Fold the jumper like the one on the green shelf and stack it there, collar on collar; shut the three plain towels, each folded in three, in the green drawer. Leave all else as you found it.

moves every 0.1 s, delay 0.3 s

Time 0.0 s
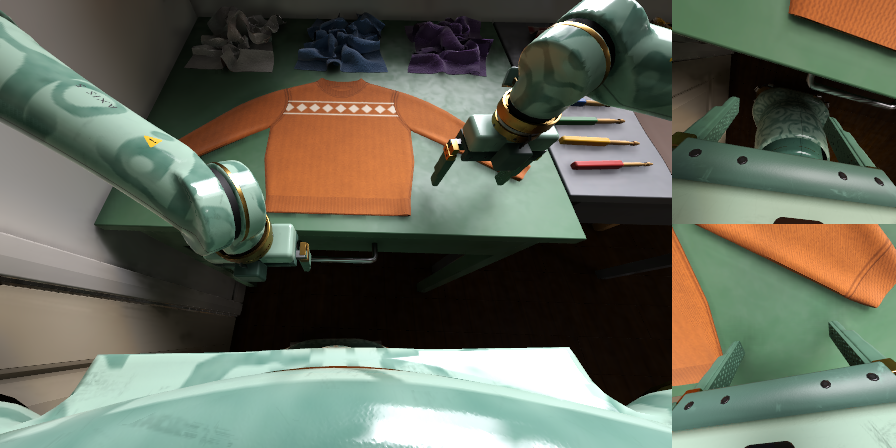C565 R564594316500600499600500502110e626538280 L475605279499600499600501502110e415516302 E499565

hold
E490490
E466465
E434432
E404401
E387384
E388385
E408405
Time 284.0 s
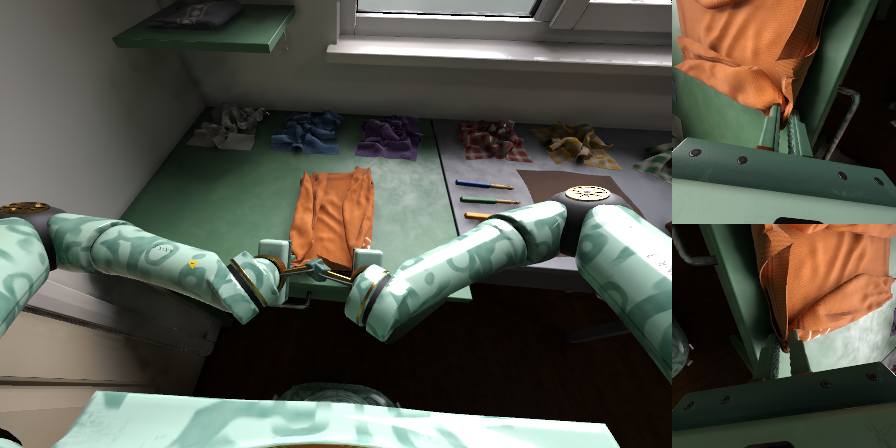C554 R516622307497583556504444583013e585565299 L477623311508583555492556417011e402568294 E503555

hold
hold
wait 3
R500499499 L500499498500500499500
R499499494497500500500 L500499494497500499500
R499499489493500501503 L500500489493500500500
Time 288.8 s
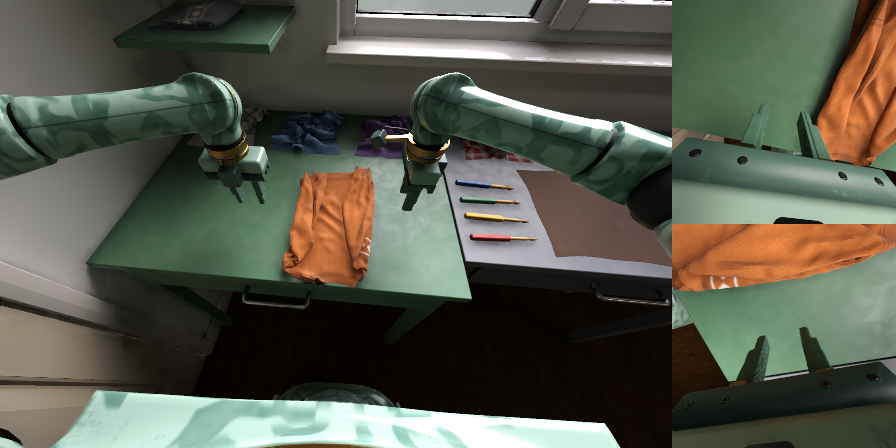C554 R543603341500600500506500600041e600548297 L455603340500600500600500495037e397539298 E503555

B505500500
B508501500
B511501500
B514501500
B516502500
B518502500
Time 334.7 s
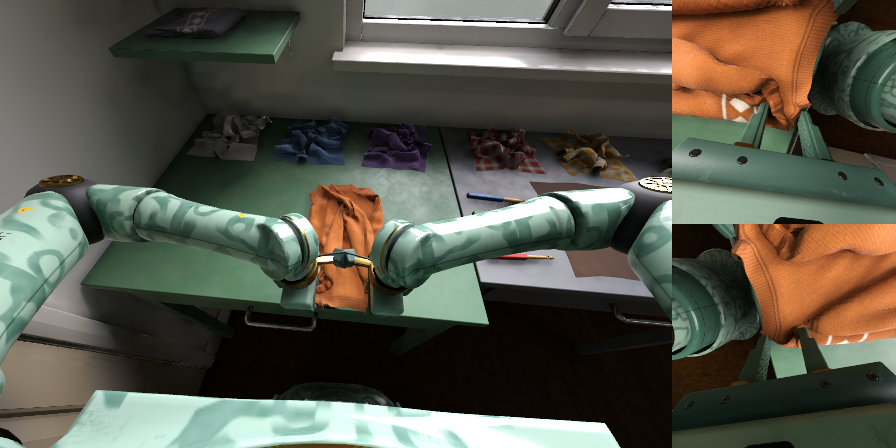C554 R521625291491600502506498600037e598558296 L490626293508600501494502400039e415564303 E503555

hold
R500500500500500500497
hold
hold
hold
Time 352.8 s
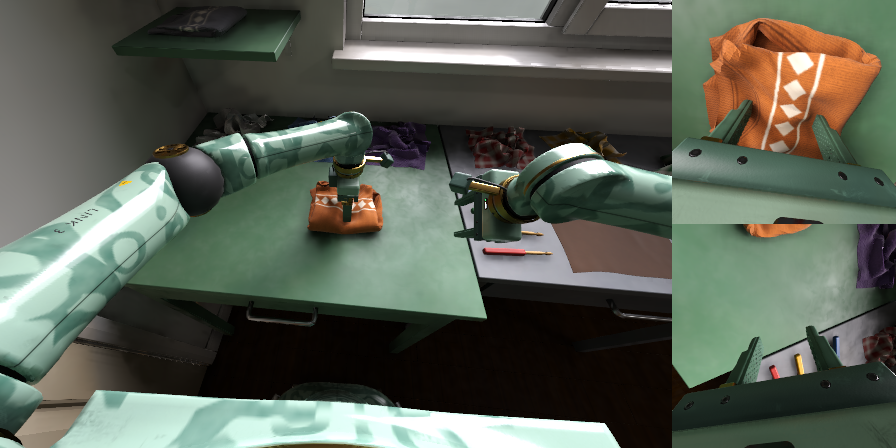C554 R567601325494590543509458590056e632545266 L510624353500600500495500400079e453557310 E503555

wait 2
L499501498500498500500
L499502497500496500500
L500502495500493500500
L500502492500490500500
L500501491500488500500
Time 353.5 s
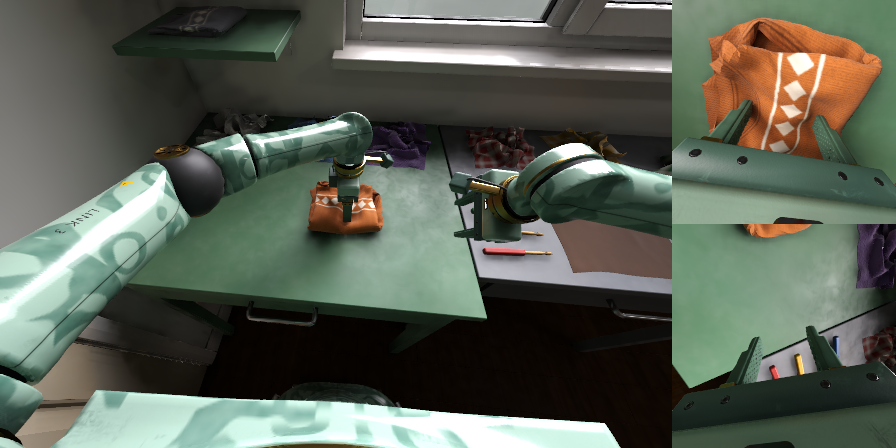C554 R567601325494590543509458590056e632545266 L509625353500600500496500400079e453557310 E503555

L500502491500487500500
L500502491500487500500
L499502490500488500500
L500502490500488500500
L500502490500488500500
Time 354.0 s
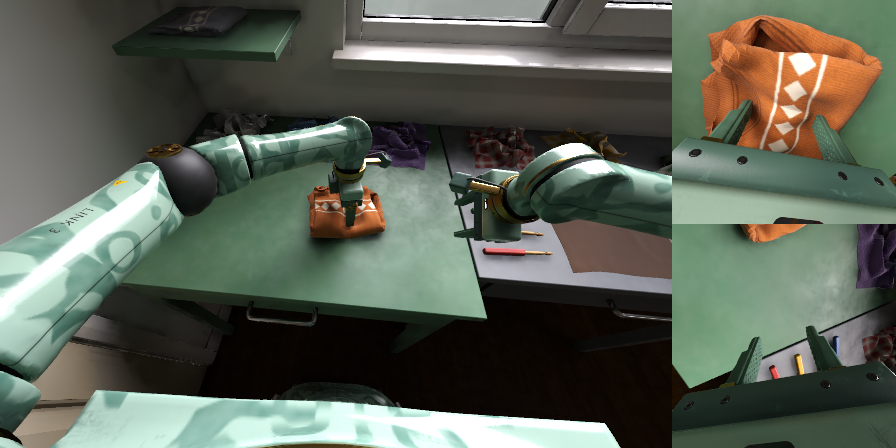C554 R567601325494590543509458590056e632545266 L509625349500600500516500401079e450557310 E503555

L500502489500487500500
L500502489500487500500
L500502489499488500500
L500502489499488501500
L500502489500488501500
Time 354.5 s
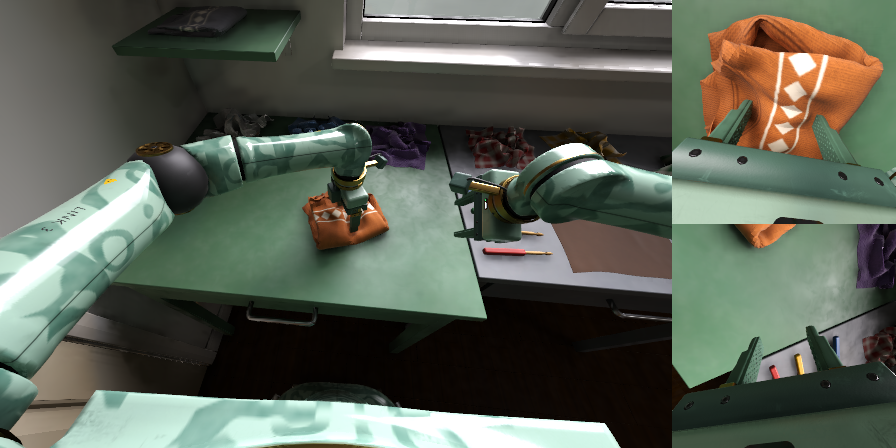C554 R567601325494590543509458590056e632545266 L509625345500600500536500407079e447557311 E503555

L500502489500488500500
L499502488500487500500
L499502488500487500500
L500502488499488500500
L500502488499488500500
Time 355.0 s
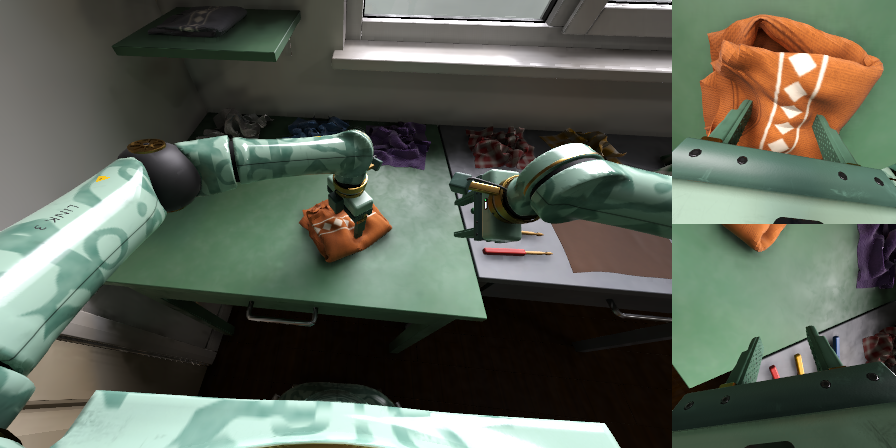C554 R567601325494590543509458590056e632545266 L509625339500600500558500418079e444556311 E503555

L500502488500488501500
L499502487500488501500
L499502487500488500500
L499502487499487500500
L500502486499487500500
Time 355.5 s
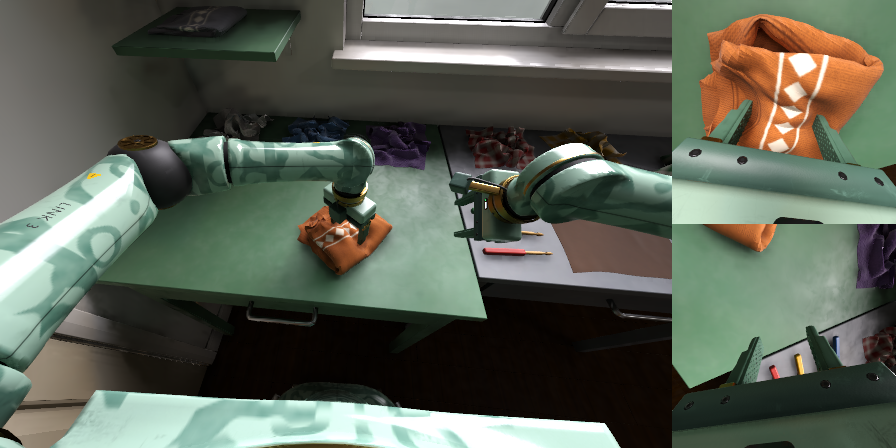C554 R567601325494590543509458590056e632545266 L509625334500600500573500432079e442555311 E503555

L500502486499488500500
L500502486500488501500
L500502486500488501500
L500502485499488500500
L499502485499488500500
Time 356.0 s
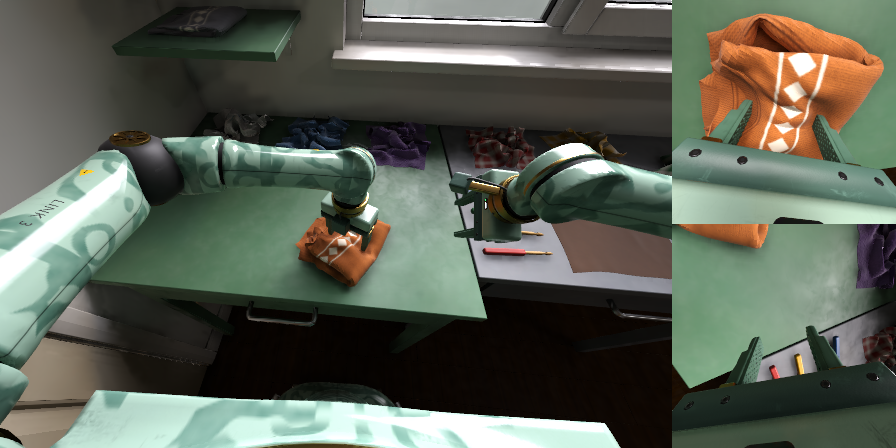C554 R567601325494590543509458590056e632545266 L509625327500600500588500452079e441553312 E503555

L499502485499488500500
L500502484499488500500
L500502484499487500500
L499502485500488501500
L499502487500490501500
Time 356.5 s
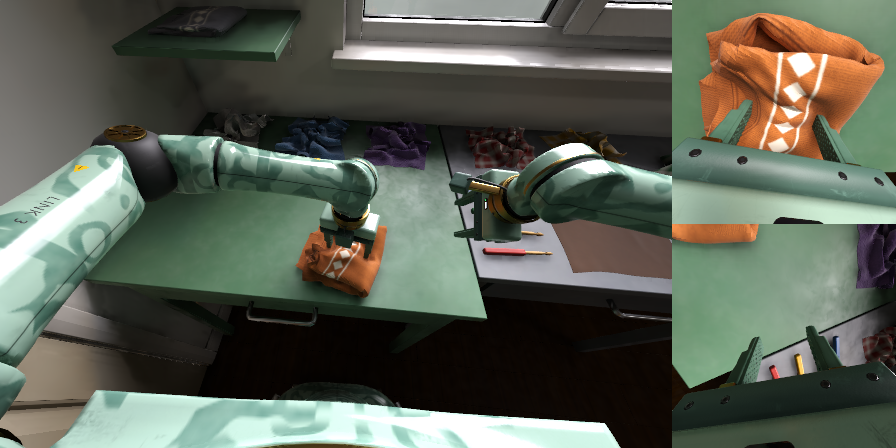C554 R567601325494590543509458590056e632545266 L509625320500600500596500471079e440552312 E503555

L500502489499492500500
L500502492499495500500
hold
hold
hold
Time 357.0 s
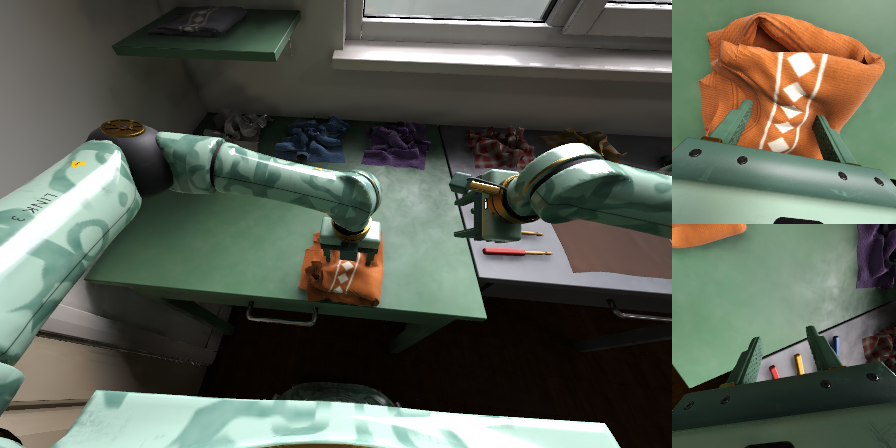C554 R567601325494590543509458590056e632545266 L509625314500600501600500491079e440550312 E503555

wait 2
L499502497
L499502494
L499502490
L499502487
L499502486
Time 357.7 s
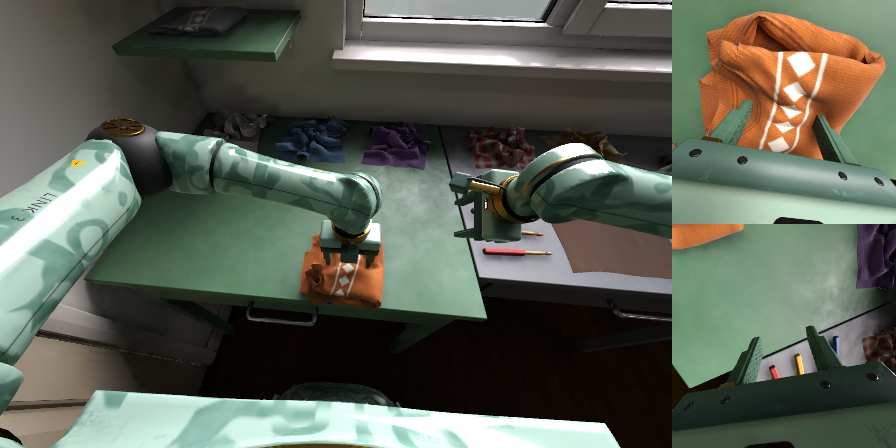C554 R567601325494590543509458590056e632545266 L509625313500600500600500492079e440550312 E503555

L499502486
L499502486
L499502485
L499502487
L499502489
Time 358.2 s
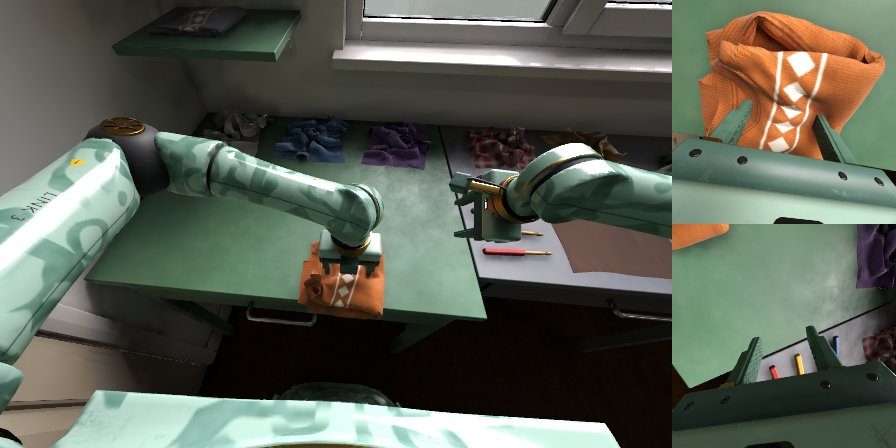C554 R567601325494590543509458590056e632545266 L509625307500600500600500492079e440549312 E503555

L499502493
L499502496
hold
hold
hold
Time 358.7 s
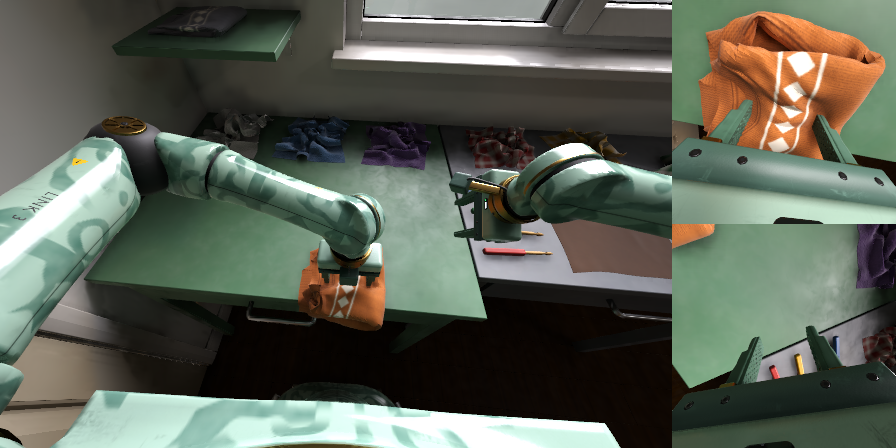C554 R567601325494590543509458590056e632545266 L509625302500600500600500492079e440549312 E503555

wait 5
L500495499
L499490498499499500500
L499484498
L499479499500499500504
L499477500502503500500
L498478501504508500508
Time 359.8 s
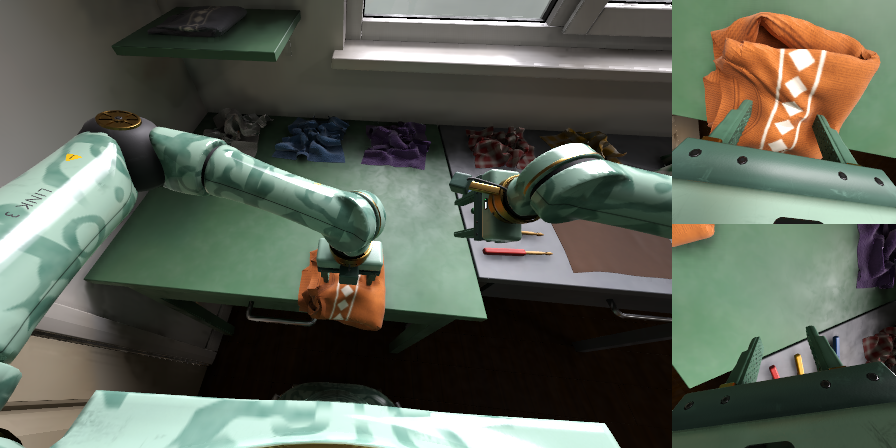C554 R567601325494590543509458590056e632545265 L508622301500600500600500493079e440548312 E503555

L495479502505511501500
L493479503505512501504
L491481503505513501500
L489482503506512501500
L490486503505510501500
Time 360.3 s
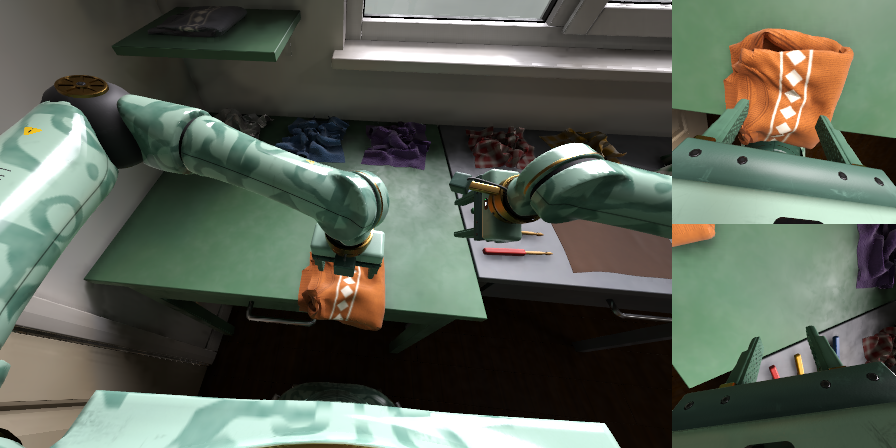C554 R567601325494590543509458590056e632545265 L507611302500600505598501482091e439539313 E503555

L493490502503507501500
L496495501501504500500
L499498500500501500503
hold
L500500499
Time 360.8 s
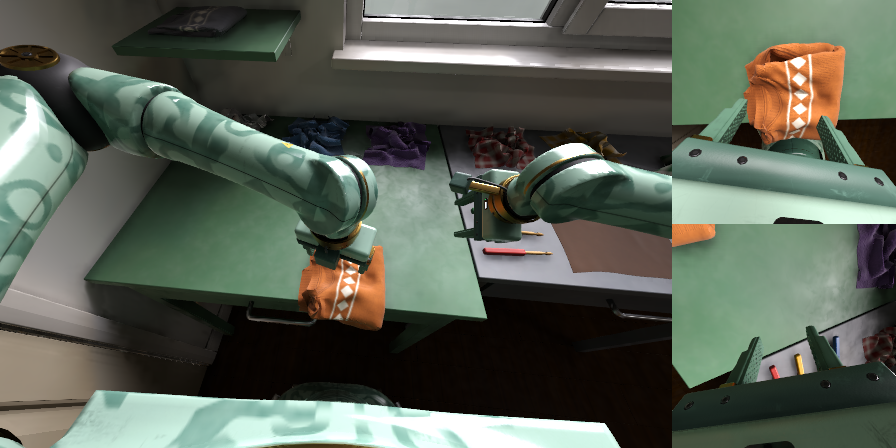C554 R567601325494590543509458590056e632545265 L502603304501599513593504464091e434532313 E503555

hold
hold
hold
B497500500
B488500500
B475500500
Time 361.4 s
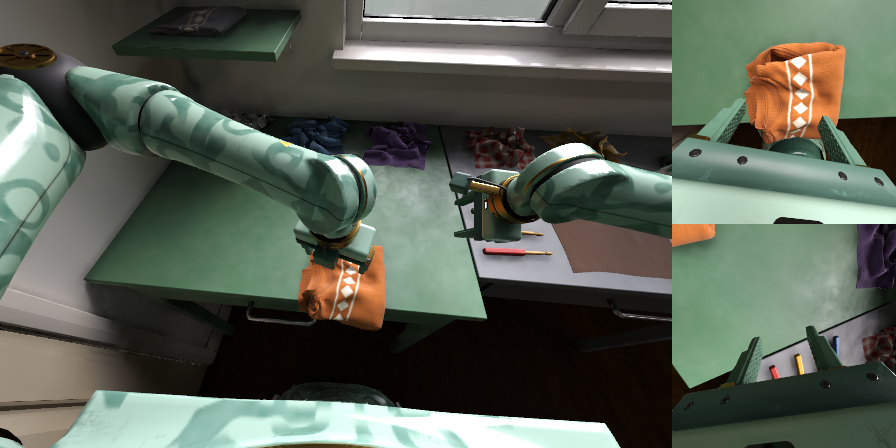C554 R567601325494590543509458590056e632545265 L502603304501599513593504464094e434532312 E503555

L500498497501500500500 B463500500
B453500500
B445500500
B440500500
B436500500
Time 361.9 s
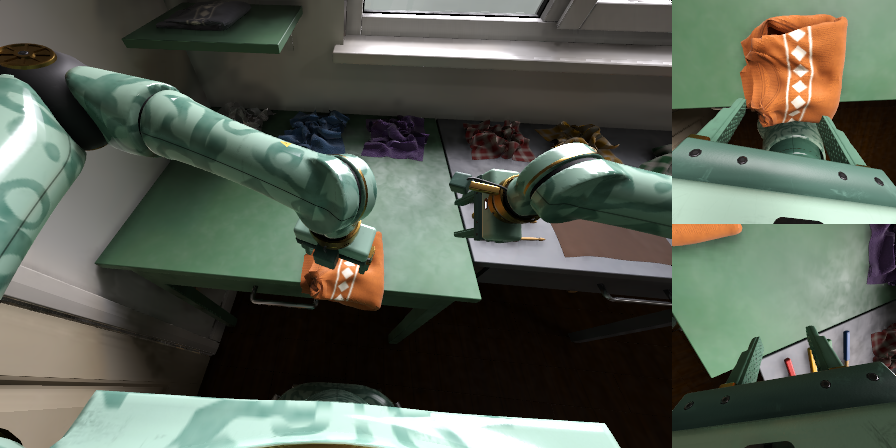C555 R567601325494590543509458590056e632545268 L502603304501599513593504464094e434532315 E503555

B437500500
B441500500
B448500500
B457500500
B468500500
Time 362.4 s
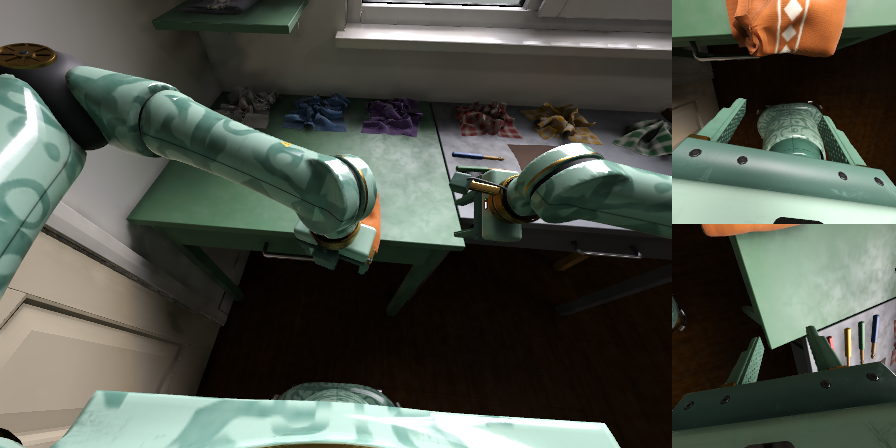C554 R567600326494590543509458590056e633545269 L502603304501599513593504464094e434532316 E503555

B481500500
hold
hold
hold
hold
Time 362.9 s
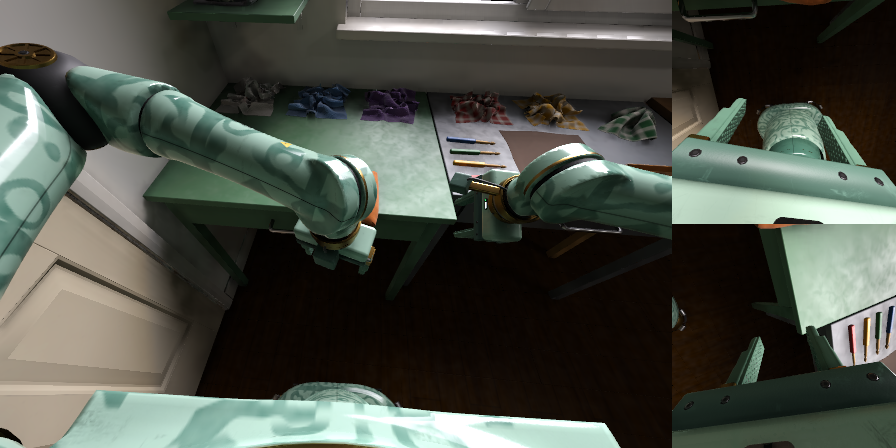C554 R567600326494590543509458590056e632545266 L502603304501599514593504464094e434532313 E503555

hold
hold
R500500500501500500500 L497500503501503501500
R500499500502500500500 L493499506502507502503
R499499500503500499500 L489499509504511503500
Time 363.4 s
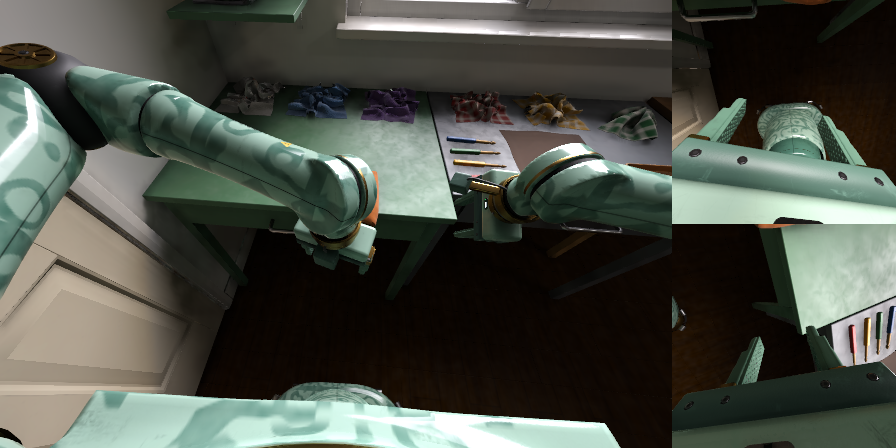C554 R567601325494590543509458590056e632545266 L502603304501599513593504464094e434532313 E503555

R499500500505499499503 L486499512505514504505
R499501500505499499500 L486500514505515504500
R498501500505500499500 L487500513505515504500
R497501500505500499500 L487500513505515505500
R497502500505499500500 L487499513505516505503
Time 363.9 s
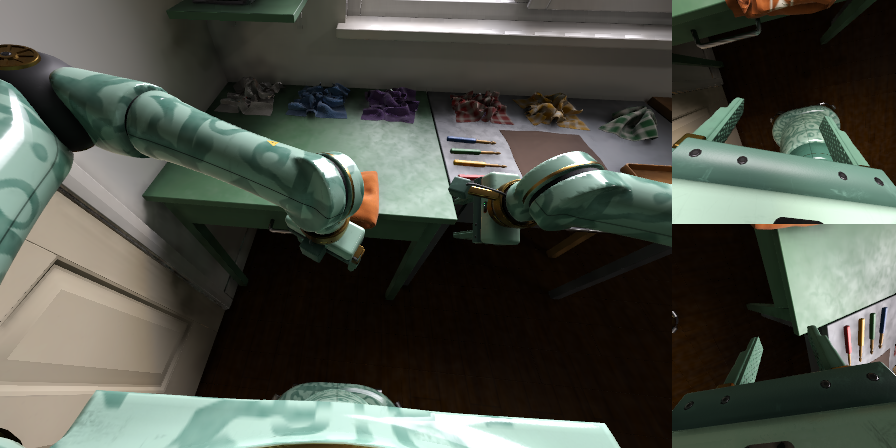C555 R567601326495588548508453588059e633546265 L497603309499598519585511448099e430532312 E503555

R498502500505499500500 L488499512505516504500
R497502500505499499503 L489499511505515504500
R496503500505500499500 L490500511505515505500
R496503500505500499500 L491500511505515505505
R497504500505500499500 L492499511505515504500
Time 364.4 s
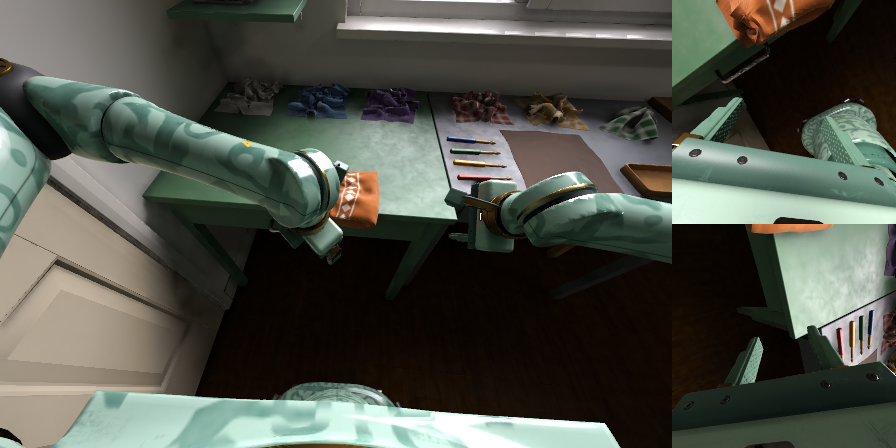C554 R566602326495583555507445583061e633548264 L491603315498596528565522427102e423534310 E503555

R497504501505499499503 L493499510505515504500
R496504500504499499500 L493500509506515504500
R496504500504500499500 L495500508506515504503
R495504500506499499500 L496500508506515504500
R495504500507499499506 L497500509508513504500e493509497
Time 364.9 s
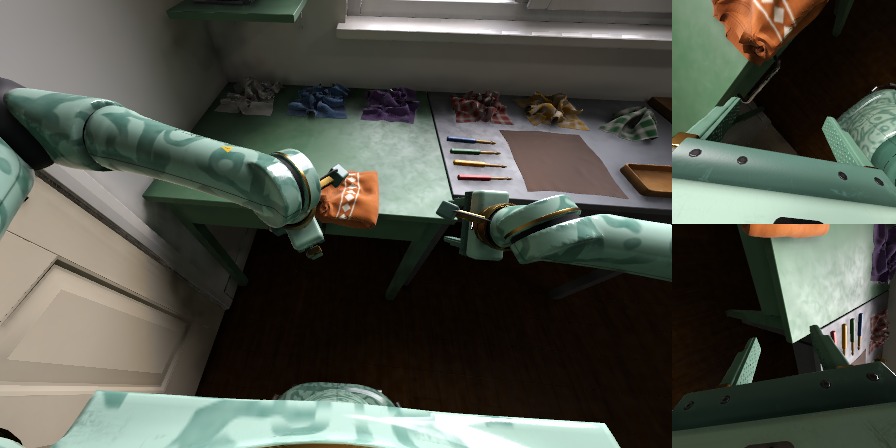C554 R563604326496578563505437578065e632551265 L486603322500593538537535414107e416536308 E503555

R494504500508498500500 L497501509511510504500
R493504500509497500503 L497503510514508503500
R493505500509497499500 L498505510515507502500
R492507500509497499504 L499507509515507502500
R490507501510497499500 L499508509515507502500
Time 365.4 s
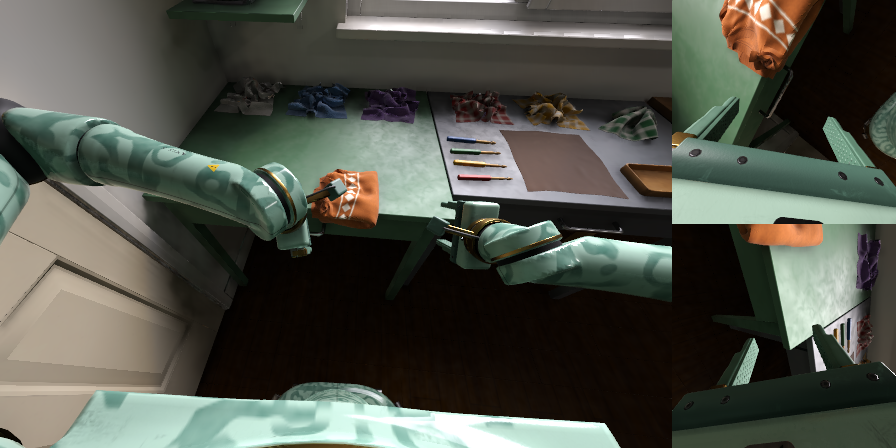C554 R560607327495569573502427569074e631556264 L484604327503585553514552416110e412541307 E503555

R489508500510497500504 L499510509516507502500
R489508501510498500500 L499511507515507502500
R489509501510497499504 L499512506515507502500
R488509500509497499500 L499512506515507502500
R487509500509497500500e491514504 L500511505516507502500
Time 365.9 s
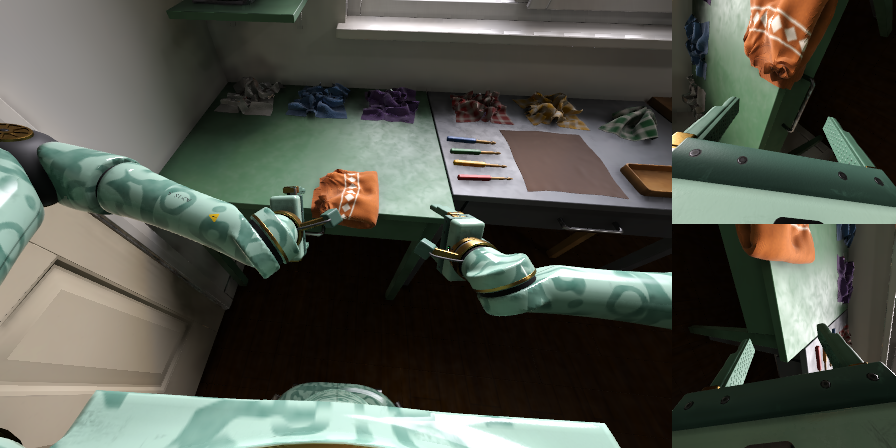C554 R556610327492556582498417556082e629562264 L484608331508569572502572430110e412548306 E503555

R486508501510497500500e490514504 L501511503516506501500
R486508502512496500504e490515503 L501511502515504500500
R484509502513496502500e489516502 L503510501516501499500
R482508502513495503500 L506510501516498498500
R480508503513495503500 L509511501516498497500
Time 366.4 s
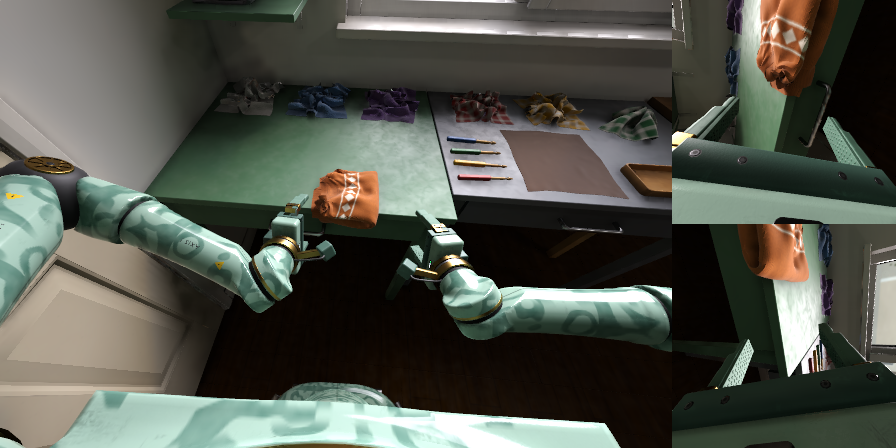C554 R548616328487538592495408538090e623572266 L484615334517544588492590456110e412559303 E503555

R478509503514495503503 L511512500517498497500
R476509503515494503500 L512512499517497497500
R477509503514494502500 L513512499516497497500e524530490
R480508503511496502500 L512510499513498498500
R485505502508497502500 L509507499509499499500
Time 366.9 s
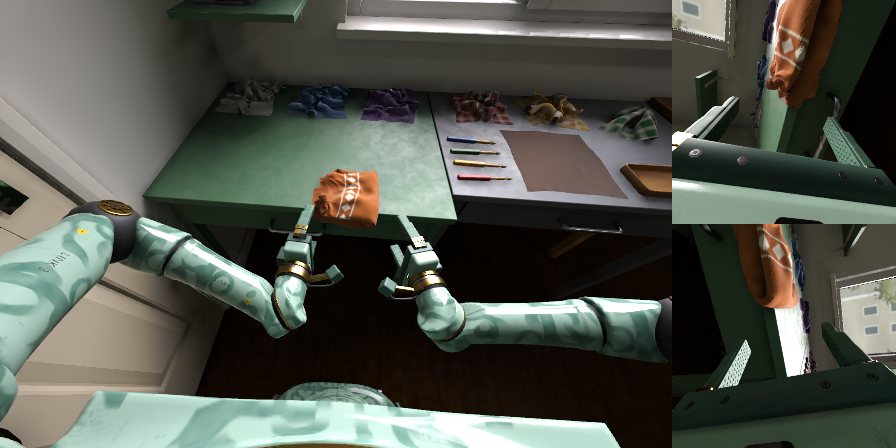C554 R538620330478515596498401515093e616580267 L488621335515518597497598483110e419573300 E503555

R492502500 L504504498504499499500
hold
L500500500500500500500
hold
R501498500500500500497
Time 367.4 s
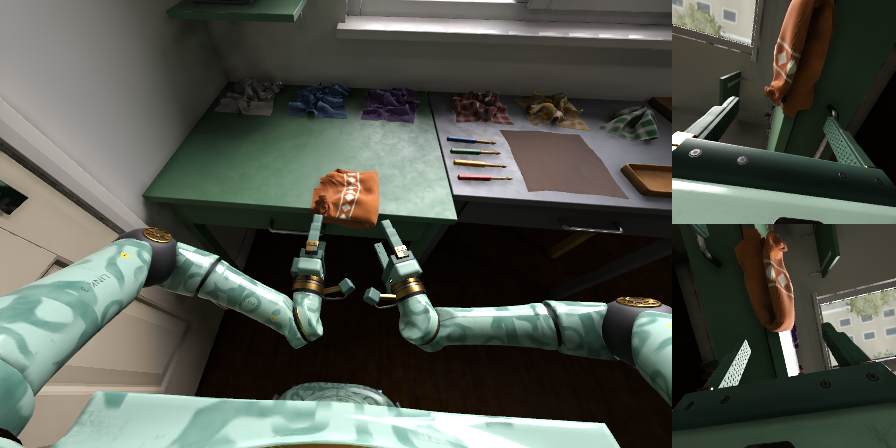C554 R530623331472500596500400500093e608587269 L493625334513500599500600500110e428584295 E503555

R504492500498500499500 L502499503500501500500
R508485499495500498493e513484503 L503498508500502500500
R512478499492500498500 L504497512500503500500
R514473499490500497493 L504497515500504500500
R513473499489499496500 L505498515500504501500
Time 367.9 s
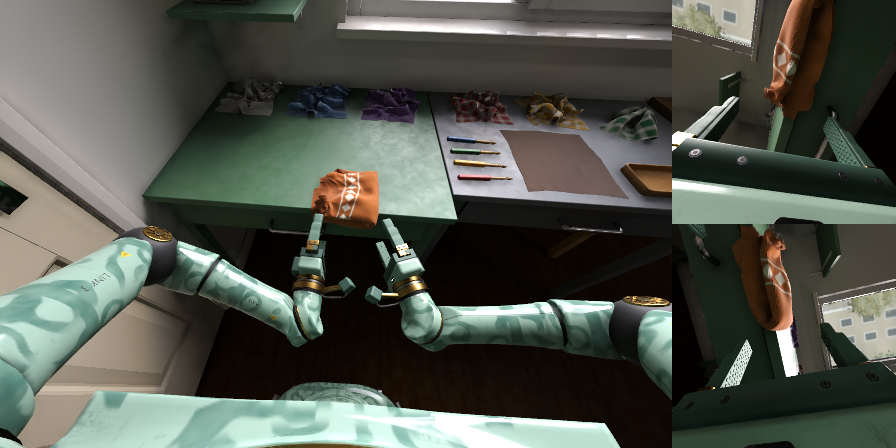C554 R532620331472504596499400504083e611584269 L493625336514500599500600500110e429583296 E503555

R511475500489499496496 L505498514500503501500
R509478502487499494500 L504499512500502500500
R508481505486498492496e512468509 L503499511
R507484509485497490500 L502499510e506493505
R507485513485497490496 L502499510
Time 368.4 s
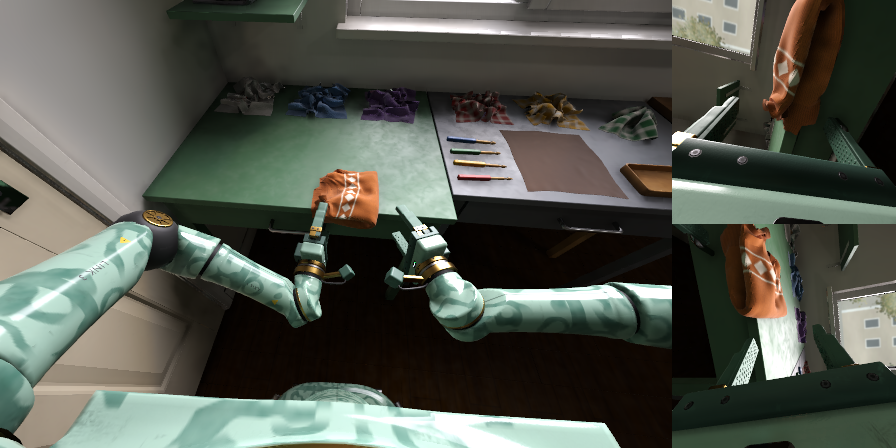C554 R538608331472523593492403522072e620573269 L495624343519500598499600501110e430578300 E503555

R507486515485498491500 L502500509
R506489515485498490496 L502500507
R505493515485497490500 L501499505
R503496514486496490500 L501499502500500500493
R500497514491492489500
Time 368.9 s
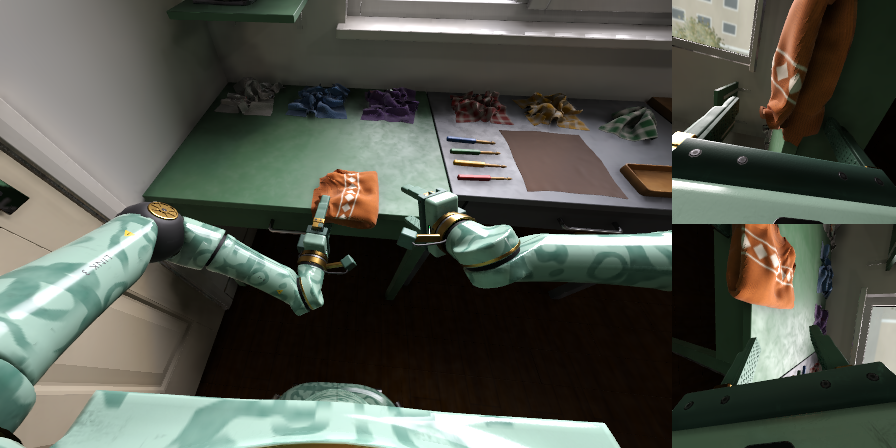C554 R542600337475552581474415546060e624555275 L497624349520499598500600501110e433576302 E503555

R497498513496488489500 L500499499500500500495
R495498513499486489500 L499499498
R492498514500486489497 L499498498500500500493
R490499514500486489500 L499498497
R489499514499486489500 L499498497500500500494
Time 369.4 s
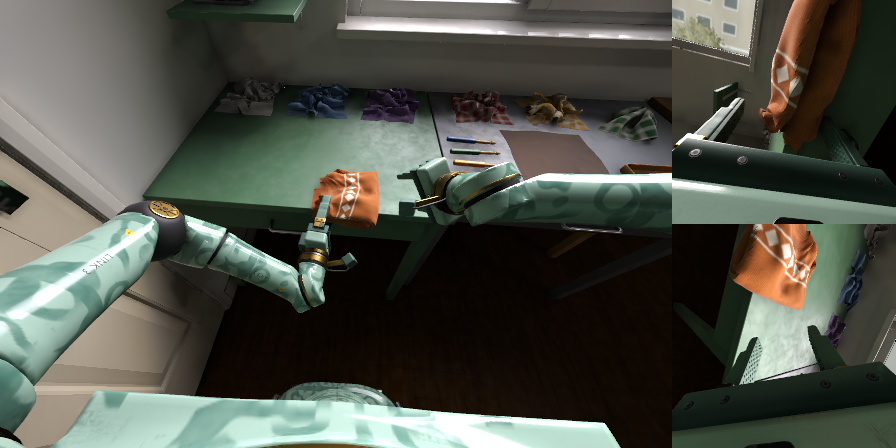C554 R542599345476570568451431553060e621543282 L497624350520499598500600501098e433576302 E503555

R487499514499485488500 L500498496
R486499513500485488500 L500497496500500500494
R486500513500486489500 L499497497
R486499513500486489497e480486514 L500498498500500500494
R486500512499486489500e478486514 L500498498
